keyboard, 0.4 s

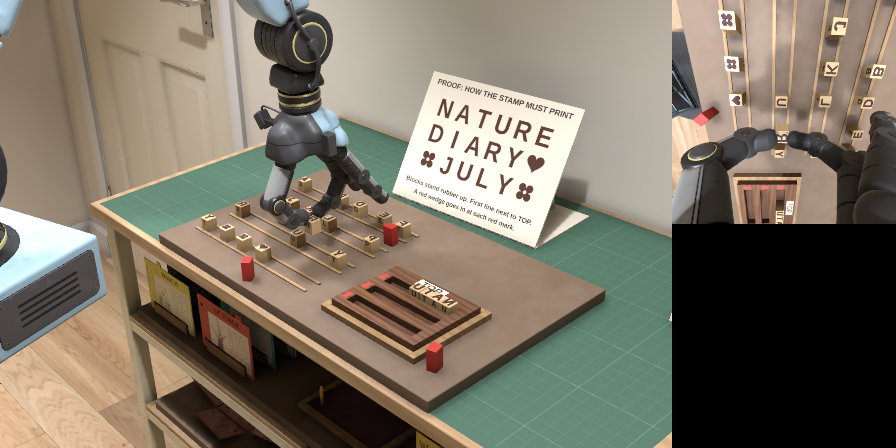R -65 618 1225, 3 100 2, 76 -4 65, 11, tips 0 -20 158, 30 114 166, 0 14 160, -30 113 167. Camera 695, -2 46 89, 100 5 0

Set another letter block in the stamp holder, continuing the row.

> d62 s68 x4
